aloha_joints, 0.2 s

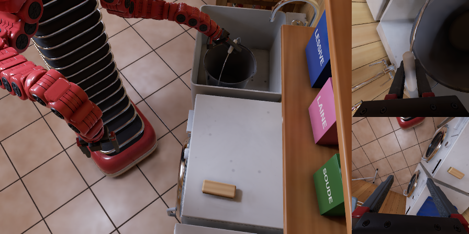R joints 62 36 -35 6 21 -40 44, 628 -209 1278, 0 0 -100, 44 90 0, 80. L joints 36 1 24 19 -120 11 -114, 406 634 927, 61 48 -63, -58 -27 -77, 20. Torso joints 888. Camera 1105 -264 2281, -38 28 -88, 61 79 -1
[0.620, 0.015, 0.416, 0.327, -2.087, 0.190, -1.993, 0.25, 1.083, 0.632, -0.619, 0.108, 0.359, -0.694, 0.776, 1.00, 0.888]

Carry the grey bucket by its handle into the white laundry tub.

[0.614, 0.016, 0.412, 0.322, -2.077, 0.187, -2.013, 0.00, 1.084, 0.632, -0.620, 0.108, 0.359, -0.694, 0.776, 1.00, 0.888]
